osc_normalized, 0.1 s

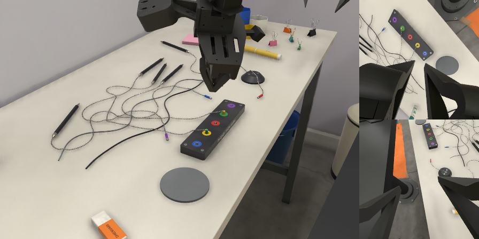R 347 -171 182, -4 66 -75, 99 11 5, 66. L 385 265 149, 25 -20 -95, -54 79 -31, 18. Camera 140 701 392, 49 -69 -53, -82 -57 0

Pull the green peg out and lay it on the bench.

[0.000, 0.000, 0.000, 0.000, 0.000, 0.000, -1.00, 0.020, -0.033, -0.048, 0.067, -0.044, -0.084, 0.46]
